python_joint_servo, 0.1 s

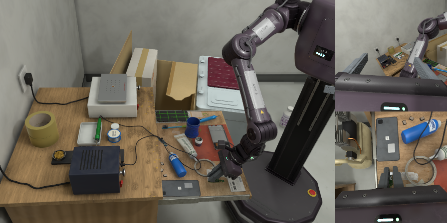R joints 80 9 -123 69 -66 -29 22, 570 -153 736, 39 -39 -84, -71 -71 0, 9. L joints 27 65 -15 128 -33 20 -126, 471 75 1194, 35 -93 -7, -86 -29 -42, 110. Torso joints 713. Camera 1239 115 1624, -61 -46 -64, -64 77 6
right.servo_j([1.392, 0.153, -2.139, 1.197, -1.155, -0.513, 0.376])
right.gripper.move(0.009)
left.servo_j([0.473, 1.128, -0.254, 2.232, -0.572, 0.341, -2.204])
left.gripper.move(0.110)
torso.move(0.713)

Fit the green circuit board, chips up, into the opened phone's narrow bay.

right.servo_j([1.443, 0.255, -2.127, 1.399, -1.221, -0.561, 0.465])
right.gripper.move(0.006)
left.servo_j([0.473, 1.128, -0.254, 2.233, -0.572, 0.340, -2.204])
